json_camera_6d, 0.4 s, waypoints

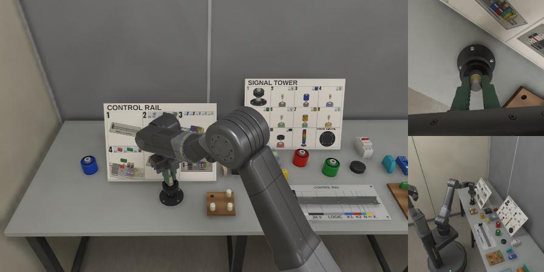R -119 147 1098, -1 77 64, 80 -38 47, 17. Base. Camera 918, 0 -77 -64
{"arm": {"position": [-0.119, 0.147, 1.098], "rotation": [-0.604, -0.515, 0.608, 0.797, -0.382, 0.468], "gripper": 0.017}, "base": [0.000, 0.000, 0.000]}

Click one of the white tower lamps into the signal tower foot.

{"arm": {"position": [-0.119, 0.157, 1.106], "rotation": [-0.604, -0.511, 0.612, 0.797, -0.382, 0.468], "gripper": 0.011}, "base": [0.000, 0.000, 0.000]}
